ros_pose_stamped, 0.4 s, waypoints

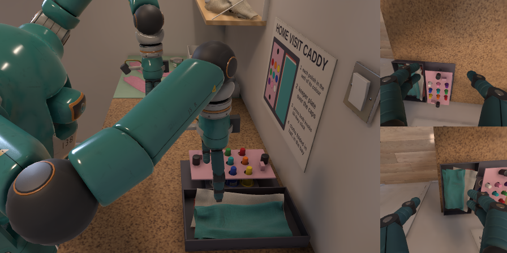R 508 -251 1015, 9 3 -100, 0 100 3, 92, tips 0 -55 145, 12 54 147, -12 54 147. L 380 37 1015, 5 -7 -100, 0 100 -7, 92, tips 0 55 146, 12 -54 147, -12 -54 147. Base. Camera 420 -717 1411, 6 85 -52, 100 -6 3
right_pose: {position: {x: 0.5084, y: -0.2511, z: 1.0150}, orientation: {x: 0.002, y: 0.999, z: 0.015, w: 0.043}}
right_gripper: {position: 0.0920}
right_thumb: {thumb_x: 0.0000, thumb_y: -0.0551, thumb_z: 0.1454}
right_index: {index_x: 0.0115, index_y: 0.0539, index_z: 0.1468}
right_middle: {middle_x: -0.0115, middle_y: 0.0540, middle_z: 0.1469}
left_pose: {position: {x: 0.3804, y: 0.0370, z: 1.0147}, orientation: {x: 0.001, y: 0.999, z: -0.037, w: 0.027}}
left_gripper: {position: 0.0919}
left_thumb: {thumb_x: 0.0000, thumb_y: 0.0552, thumb_z: 0.1458}
left_index: {index_x: 0.0115, index_y: -0.0539, index_z: 0.1467}
left_middle: {middle_x: -0.0115, middle_y: -0.0537, middle_z: 0.1466}
base: {forward: 0.0000, left: 0.0000, turn_left: 0.000}

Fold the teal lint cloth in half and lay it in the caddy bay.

finished: true
